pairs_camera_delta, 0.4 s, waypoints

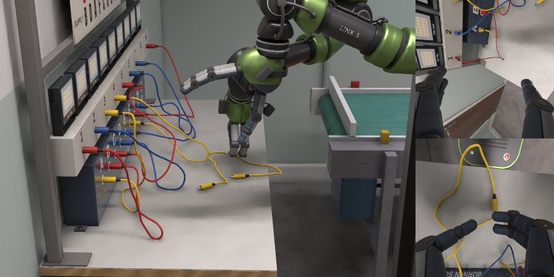R 64 36 1509, -6 94 34, 13 34 -93, 23, tips 0 -21 130, 12 20 131, -12 20 131. L 16 -49 1169, -70 67 23, 71 64 28, 126, tips 0 75 145, 12 -74 147, -12 -74 147. Base. Camera 645, -2 -93 -37

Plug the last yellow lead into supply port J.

R: position x=+16 y=+22 z=-18 rotation rx=-0.5 ry=-0.6 rz=-0.4 thumb thumb_x=+0 thumb_y=+0 thumb_z=+0 index index_x=+0 index_y=+0 index_z=+0 middle middle_x=+0 middle_y=+0 middle_z=+0 | L: position x=+0 y=+0 z=+0 index index_x=+0 index_y=+0 index_z=+0 middle middle_x=+0 middle_y=+0 middle_z=+0 | base forward=+0 left=+0 turn_left=+0.0
